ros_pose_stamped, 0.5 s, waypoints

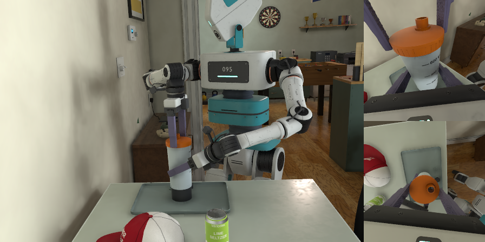R 533 -16 238, 0 1 -100, -96 -26 0, 96. L 533 -20 121, -4 -87 -50, -100 5 0, 85. Base. Camera 1534 699 603, -80 -55 -23, -56 83 -5
right_pose: {position: {x: 0.5333, y: -0.0160, z: 0.2382}, orientation: {x: -0.795, y: 0.606, z: 0.002, w: 0.004}}
right_gripper: {position: 0.0960}
left_pose: {position: {x: 0.5333, y: -0.0201, z: 0.1213}, orientation: {x: 0.596, y: -0.628, z: 0.345, w: 0.363}}
left_gripper: {position: 0.0853}
base: {forward: 0.0000, left: 0.0000, turn_left: 0.000}

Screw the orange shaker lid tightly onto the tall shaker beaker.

right_pose: {position: {x: 0.5334, y: -0.0158, z: 0.2369}, orientation: {x: -0.597, y: 0.802, z: 0.003, w: 0.003}}
right_gripper: {position: 0.1110}
left_pose: {position: {x: 0.5338, y: -0.0201, z: 0.1212}, orientation: {x: 0.597, y: -0.627, z: 0.344, w: 0.363}}
left_gripper: {position: 0.0719}
